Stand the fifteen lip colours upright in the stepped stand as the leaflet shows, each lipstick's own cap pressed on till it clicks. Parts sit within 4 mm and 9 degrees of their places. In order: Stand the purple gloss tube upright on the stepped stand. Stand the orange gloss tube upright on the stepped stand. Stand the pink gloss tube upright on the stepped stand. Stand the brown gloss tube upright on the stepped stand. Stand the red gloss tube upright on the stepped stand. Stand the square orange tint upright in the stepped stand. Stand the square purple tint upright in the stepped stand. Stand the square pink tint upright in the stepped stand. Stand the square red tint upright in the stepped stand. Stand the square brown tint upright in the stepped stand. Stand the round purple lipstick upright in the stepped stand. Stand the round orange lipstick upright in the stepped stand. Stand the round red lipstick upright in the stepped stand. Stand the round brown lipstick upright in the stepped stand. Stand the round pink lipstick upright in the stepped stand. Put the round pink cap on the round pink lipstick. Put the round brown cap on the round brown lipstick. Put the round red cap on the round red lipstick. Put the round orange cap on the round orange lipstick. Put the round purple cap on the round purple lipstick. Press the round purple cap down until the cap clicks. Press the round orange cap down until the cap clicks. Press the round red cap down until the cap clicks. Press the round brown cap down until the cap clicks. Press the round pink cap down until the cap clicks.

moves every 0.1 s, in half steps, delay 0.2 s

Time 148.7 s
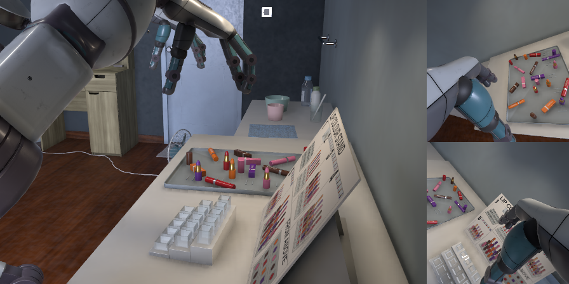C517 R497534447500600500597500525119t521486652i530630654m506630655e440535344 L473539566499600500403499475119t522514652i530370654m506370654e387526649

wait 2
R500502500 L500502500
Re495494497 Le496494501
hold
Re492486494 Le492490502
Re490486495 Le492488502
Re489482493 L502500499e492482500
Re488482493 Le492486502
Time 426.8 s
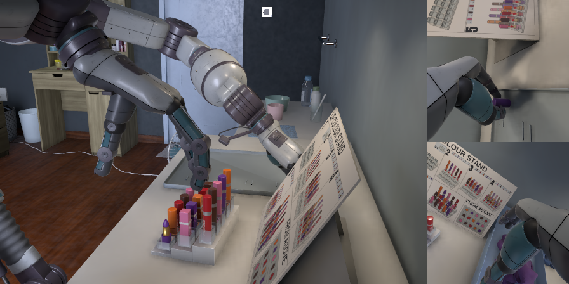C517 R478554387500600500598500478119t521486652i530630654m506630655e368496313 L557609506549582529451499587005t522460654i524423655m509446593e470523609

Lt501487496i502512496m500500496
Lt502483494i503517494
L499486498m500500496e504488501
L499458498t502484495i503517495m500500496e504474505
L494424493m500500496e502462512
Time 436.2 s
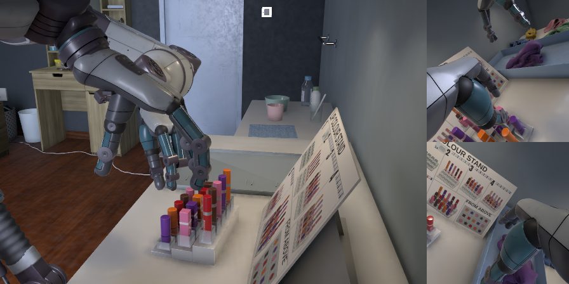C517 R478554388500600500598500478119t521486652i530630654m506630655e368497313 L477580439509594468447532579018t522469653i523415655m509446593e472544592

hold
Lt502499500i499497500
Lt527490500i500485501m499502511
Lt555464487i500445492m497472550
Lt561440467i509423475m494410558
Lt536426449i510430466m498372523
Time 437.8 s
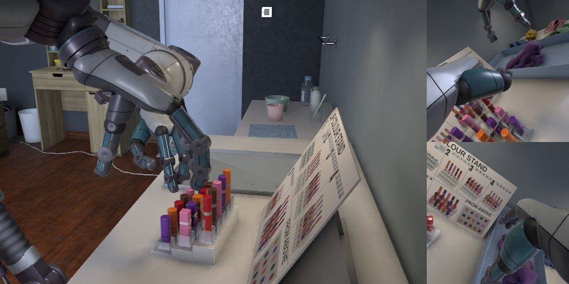C517 R478554387500600500598500478119t521486652i530630654m506630655e368497313 L477581439509594468447532578000t552420609i525430656m507440616e472544592

Lm501500494
L500510500t487509495i498490502
L500536500t488507496i498489501
L502558499t488509496i498488501
L502560499t492505498i498489501
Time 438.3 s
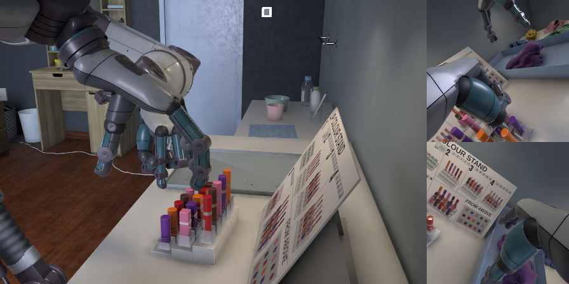C517 R478554387500600500598500478119t521486652i530630654m506630655e368497313 L477582439509594468447532578000t543439607i528450650m509445594e471546592

L500546500t497503498i498494502e486516502
L500530500t498501498i500502501e492508502
L500518500
L498514501
L500510500t500499499
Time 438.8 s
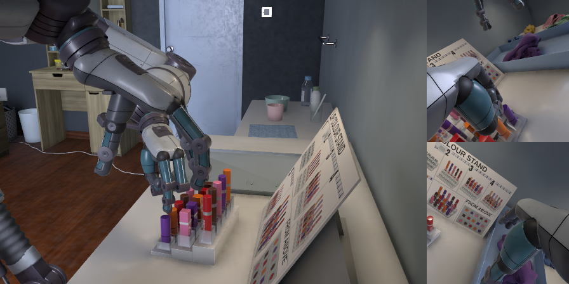C517 R478554387500600500598500478119t521486652i530630654m506630655e368496313 L477594439509594468447532578000t530447602i525436653m509445594e467551593

L502512499i499497502
L500514500i500501501
L500520500t500499499
L501522502i501505499
L501522502i501505499
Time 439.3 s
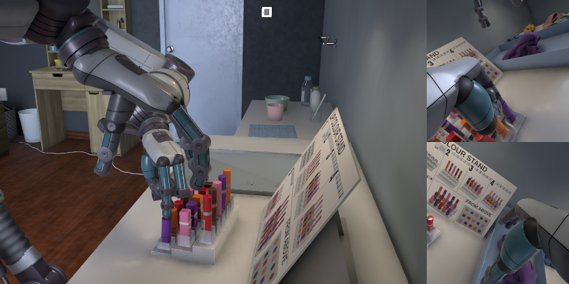C517 R478554388500600500598500478119t521486652i530630654m506630655e368496313 L477596439510594467447533578000t530446601i525436655m509445594e466552593

L501522502502500501500i501506498
hold
Li501505498
Li500503499
Li500502499
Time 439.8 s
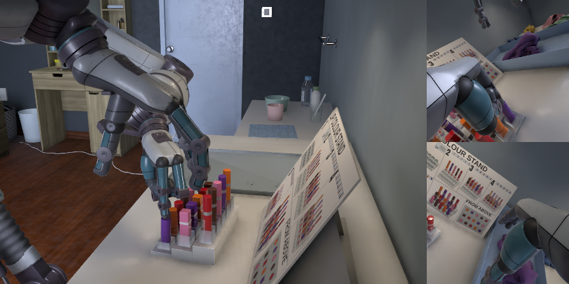C517 R478554388500600500598500478119t521486652i530630654m506630655e368496313 L477596439510594466448534578000t530446600i526440654m509445594e466552593

L502520499
hold
L502524499i500502499
L502526499
hold
hold
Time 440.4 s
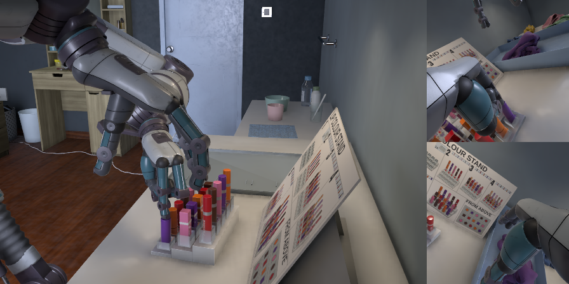C517 R478554388500600500598500478119t521486652i530630654m506630655e368496313 L477596439510594466448534578000t530446600i526441653m509445594e466552593

L502498499i500501500
L503476503
L510474518
L513484536i500499500e496466537
L511498543e490468543
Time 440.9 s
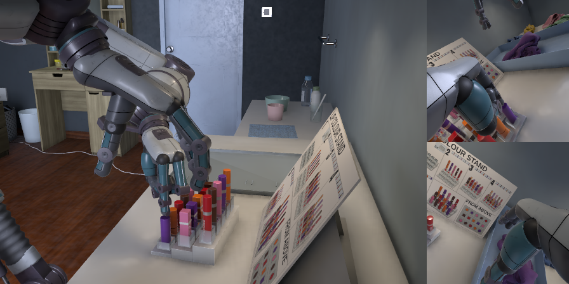C517 R478554387500600500598500478119t521486652i530630654m506630655e368496313 L478593440509594468447532579000t530446600i526441654m509445594e467550594

L509502537
L506508521
L504512507i500499500
L502514499
L500514500
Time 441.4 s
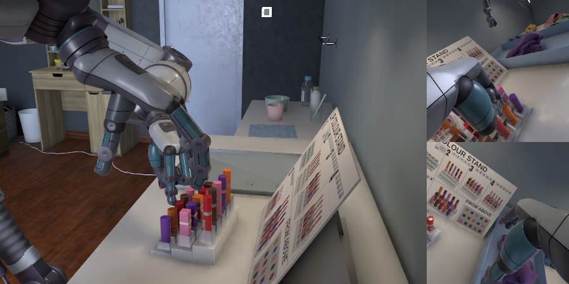C517 R478554388500600500598500478119t521486652i530630654m506630655e368496313 L480594448509594467447532579000t530446600i526441653m509445594e464546601

L498514501
L498514501
L500516500
L500522500i499499501
hold
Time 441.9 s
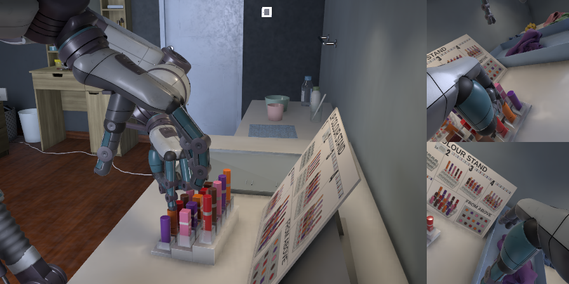C517 R478554388500600500598500478119t521486652i530630654m506630655e368496313 L479596447510594467447533578000t530446600i526440654m509445594e463547601

Li500501500
Li500502499
hold
Li500503499
L502514499i501504499
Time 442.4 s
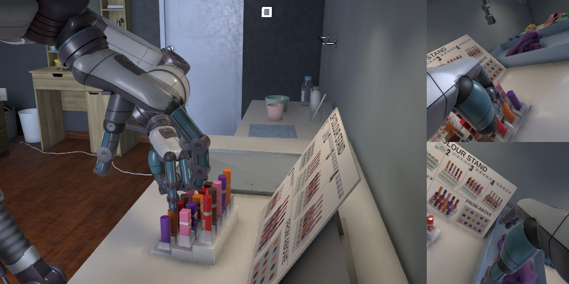C517 R478554388500600500598500478119t521486652i530630654m506630655e368496313 L479596447510594467448533578000t530445600i525437654m509445594e463548602

L502494501i501505499
L501474504
L506472519i501505498
L511486536i500501499e494466535
L513500542
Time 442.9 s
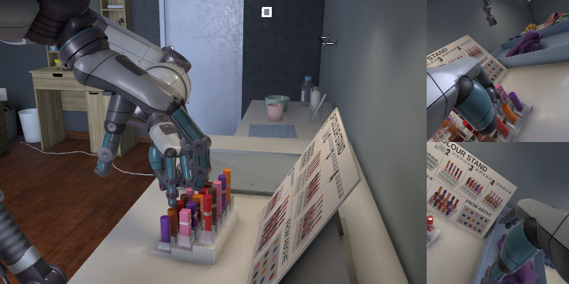C517 R478554387500600500598500478119t521486652i530630654m506630655e368496313 L480593449509594467447532578000t530446600i526441654m509445594e463545603

L513504536i499498501
L508508521
L504512505i500499500
L500514500
L500512500
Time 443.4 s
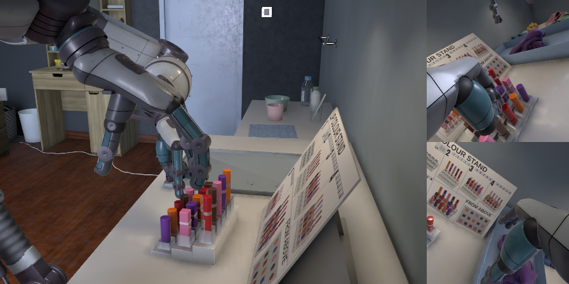C517 R478554388500600500598500478119t521486652i530630654m506630655e368496313 L482594456509594467447532579000t530446600i526440654m509445594e460541609

L498514501
L500514500
L500516500
L500522500i500499501
hold
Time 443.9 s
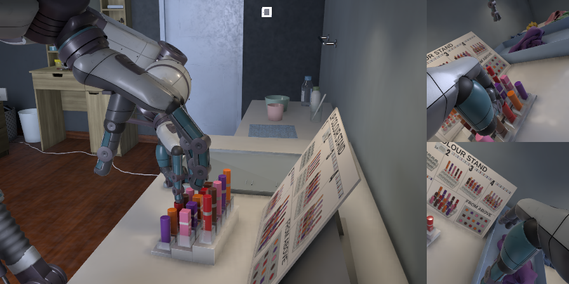C517 R478554388500600500598500478119t521486652i530630654m506630655e368496313 L482596456510594467447533578000t530446600i526440654m509445594e460542609

Li500501500
Li500502499
Li501506498
Li500503499
Li500504499
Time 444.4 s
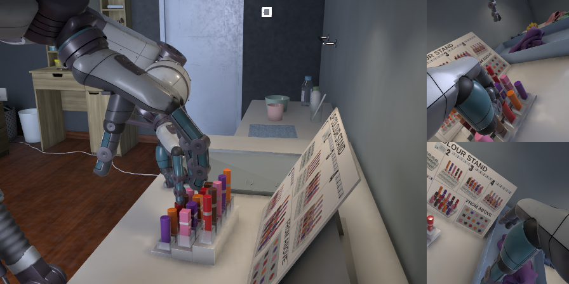C517 R478554388500600500598500478119t521486652i530630654m506630655e368496313 L482596456510594467447533578000t530445600i525437654m509445594e459543609

Li500504499
L501514502i501504499
L500494500i501505498
L503474503
L508474519
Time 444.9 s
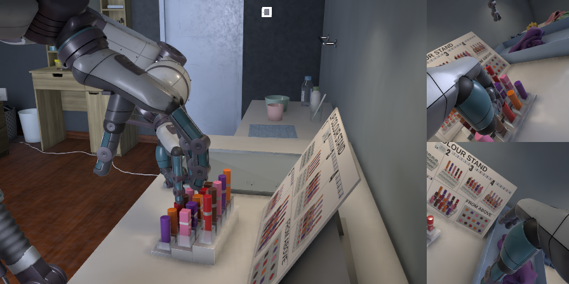C517 R478554388500600500598500478119t521486652i530630654m506630655e368496313 L482596456509594467447533578000t530445600i526440654m509445594e459542610

L511486538i500502500e491462534
L511500543i500499501
L509502537i500501500
L506508521i500499500
L502512508
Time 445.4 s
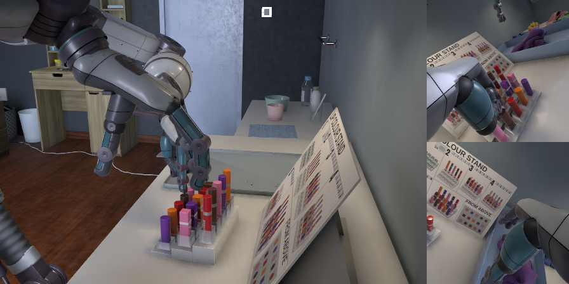C517 R478554388500600500598500478119t521486652i530630654m506630655e368497313 L484593464509594467447533578000t530445600i526441653m509445594e457536616

L499514498
L499512498i500499500
L500514500
L500516500
L500516500
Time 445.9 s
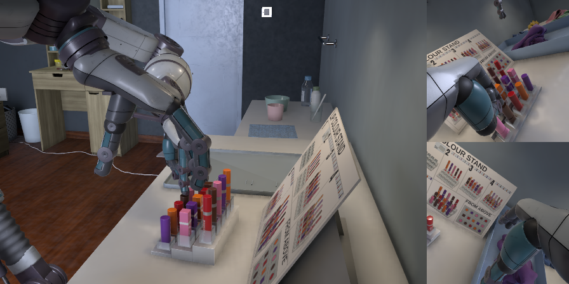C517 R478554387500600500598500478119t521486652i530630654m506630655e368497313 L485596465509594467447532579000t530446600i526440654m509445594e456536617

L500520500
L501520502i499499501
Li499500500
Li500501500
Li500502499
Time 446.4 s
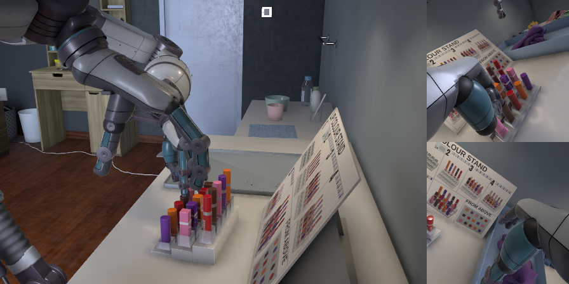C517 R478554387500600500598500478119t521486652i530630654m506630655e368497313 L485596465510594467447533578000t530445600i525437655m509445594e455537617

L502514501i500503499
L502494499i500503499
L503474503i500502500
L508474519i500502499
L511486536i500501500
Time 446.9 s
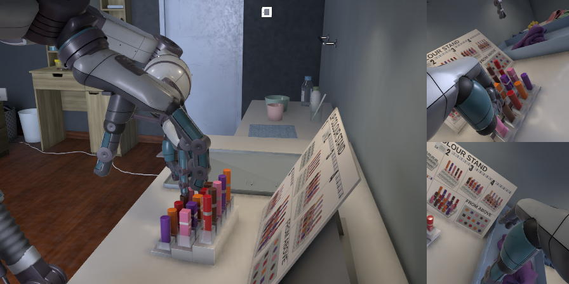C517 R478554387500600500598500478119t521486652i530630654m506630655e368497313 L485594465509594467447532578000t530445600i526440654m509445594e456536617

L511498543
L511502536e485470525
L506508521i500501500
L504514507
L500516500i500499500
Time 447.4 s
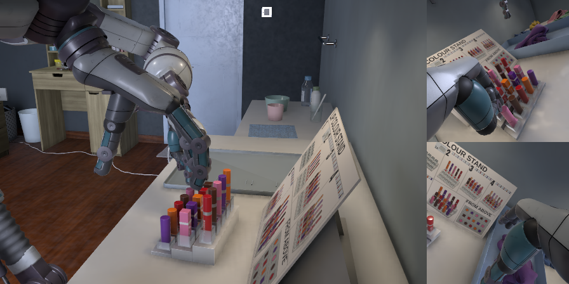C517 R478554388500600500598500478119t521486652i530630654m506630655e368496313 L487593474510594467447533578000t530445600i526440654m509445594e452529624

L500512500i500501500
L500512500
L500514500
L500518500i500501500
L501522502
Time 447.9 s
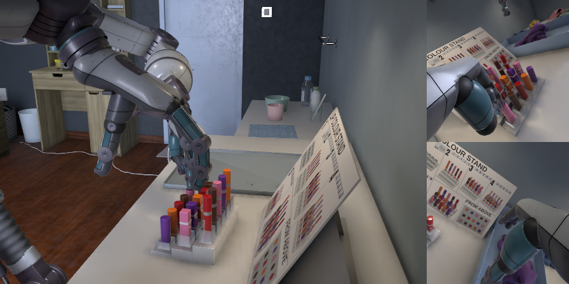C517 R478554387500600500598500478119t521486652i530630654m506630655e368496313 L487596473509594467447533578000t530445600i526439654m509445594e452531623

L501520502
L501520502i501504499
hold
hold
L499502502i501505498
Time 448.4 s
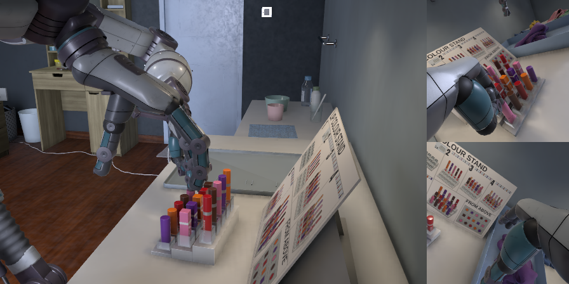C517 R478554388500600500598500478119t521486652i530630654m506630655e368496313 L487596473510594466447534578000t530445600i526438654m509445594e451531623

L499482502
L500450508i500505498
L498424521i500501500
L489428560i499498501
L483448597
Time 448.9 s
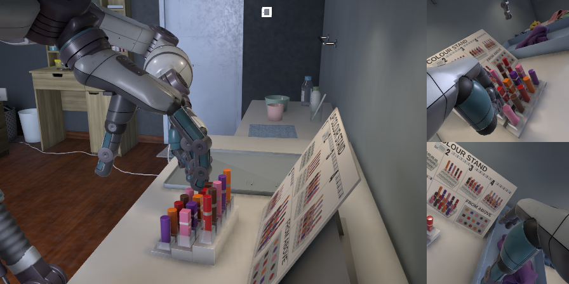C517 R478554387500600500598500478119t521486652i530630654m506630655e368496313 L487587475509594467447533578000t530445600i526443653m509445594e451526626

L482462620i500499500
L481470625
L482474620
L484474609i500499500
L490484572
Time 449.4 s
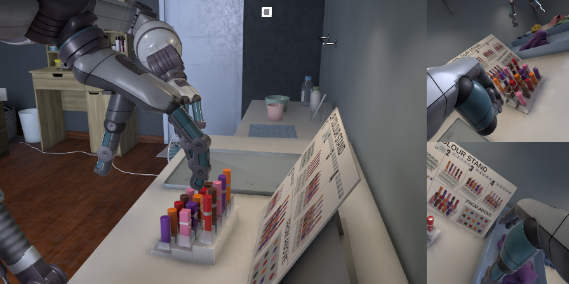C517 R478554388500600500598500478119t521486652i530630654m506630655e368496313 L483576504510594467447533578000t530446600i526440654m509445594e426504646

L497494532
L498502509
L500502506
L500500506
L498496513
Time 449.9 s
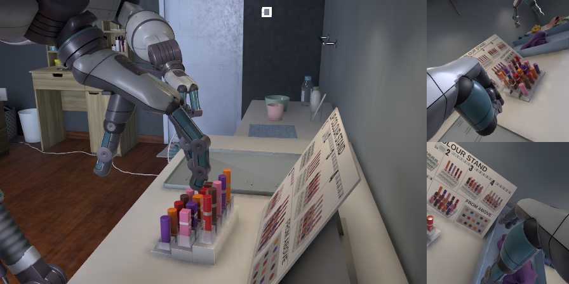C517 R478554387500600500598500478119t521486652i530630654m506630655e368496313 L481574514509594467447533578000t530446600i526440654m509445593e415497650

L492490538500502500500
L490484564
L492486563e434466518
L494492535
L499498511
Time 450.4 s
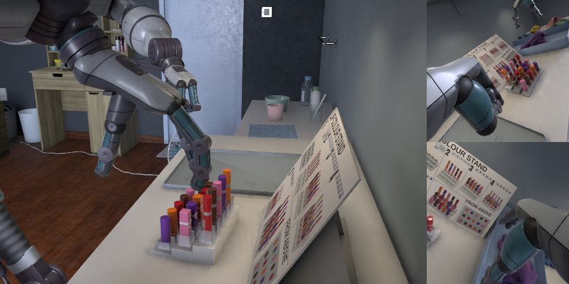C517 R478554388500600500598500478119t521486652i530630654m506630655e368496313 L479571525509594467448533579000t530446600i526440654m509445593e404490653

hold
hold
hold
hold
hold
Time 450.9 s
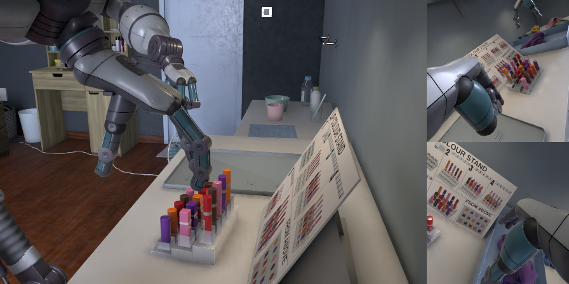C517 R478554387500600500598500478119t521486652i530630654m506630655e368497313 L479571526509594467448533579000t530446600i526440654m509445593e403490653

hold
Lt500498506i499489503m499500504
Lt497509535i498469505m498494526
Lt493539552i500451504m497466552
Lt492562544i503440498m498435554
Lt495556520i504457495m499439533
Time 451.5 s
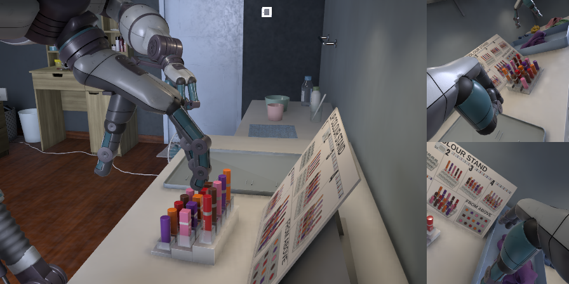C517 R478554387500600500598500478119t521486652i530630654m506630655e368497313 L479571526509594467448533579000t529447621i525424658m507444610e403490653

Lt498533502i504474495m499460509
Lt499514497m500480500
hold
hold
hold
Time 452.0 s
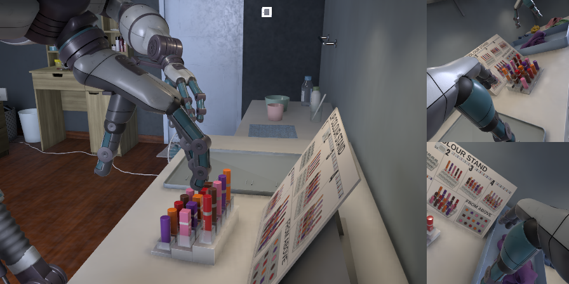C517 R478554387500600500598500478119t521486652i530630654m506630655e368497313 L479571526509594467448533579118t522511652i529373654m506373655e403490653

hold
hold
hold
hold
hold
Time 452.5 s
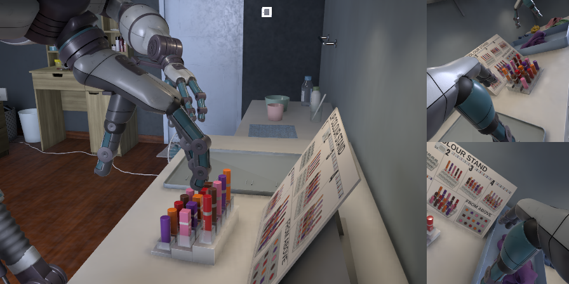C517 R478554387500600500598500478119t521486652i530630654m506630655e368497313 L479571526509594467448533579119t521514652i529372654m506370654e403490653

hold
hold
hold
hold
hold
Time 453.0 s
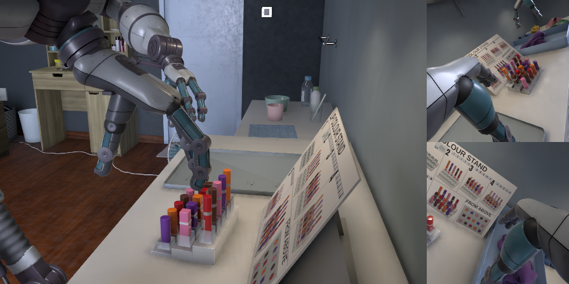C517 R478554387500600500598500478119t521486652i530630654m506630655e368497313 L479571526509594467448533579119t521514652i529372654m506370654e403490653

done
